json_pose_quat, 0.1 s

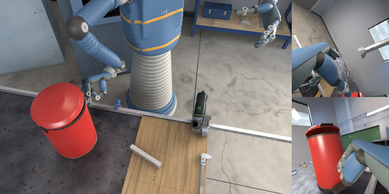R 404 -717 1045, 61 -58 -54, -36 -81 47, 0, tips 37 70 129, 32 77 198, 11 70 120, -19 65 107. L 724 78 1464, -9 -99 -8, -97 7 25, 154, tips 26 17 196, 37 -167 199, 7 -168 200, -22 -169 194. Camera 1233 -860 2071, -52 34 -78, 54 84 0
{"right": {"position": [0.404, -0.717, 1.045], "rotation": [0.299, 0.875, -0.077, 0.372], "gripper": 0.000, "thumb": [0.037, 0.070, 0.129], "index": [0.032, 0.077, 0.198], "middle": [0.011, 0.070, 0.120], "ring": [-0.019, 0.065, 0.107]}, "left": {"position": [0.724, 0.078, 1.464], "rotation": [0.555, 0.560, -0.474, 0.392], "gripper": 0.154, "thumb": [0.026, 0.017, 0.196], "index": [0.037, -0.167, 0.199], "middle": [0.007, -0.168, 0.200], "ring": [-0.022, -0.169, 0.194]}}

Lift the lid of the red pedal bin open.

{"right": {"position": [0.406, -0.713, 1.079], "rotation": [0.331, 0.837, -0.164, 0.404], "thumb": [0.038, 0.071, 0.129], "middle": [0.010, 0.070, 0.120]}, "left": {"position": [0.725, 0.079, 1.463], "rotation": [0.556, 0.560, -0.474, 0.391]}}
